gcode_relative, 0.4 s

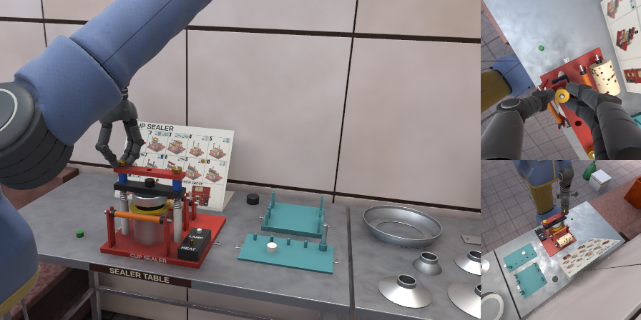R 597 -122 260, 0 0 -100, 87 -50 0, 18, tips 0 -22 177, 15 18 179, -15 19 179. Base. Camera -452 -700 659, 93 20 -32, 22 -97 4

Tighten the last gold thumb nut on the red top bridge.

G91 G1 X1.4 Y1.0 Z-0.4 A0.1 B0.2 C-40.4 S0.0
M100 (thumb) 0.0 15.8 -5.8
M100 (index) 0.0 -6.0 -3.6
M100 (middle) 0.0 -11.4 -4.6
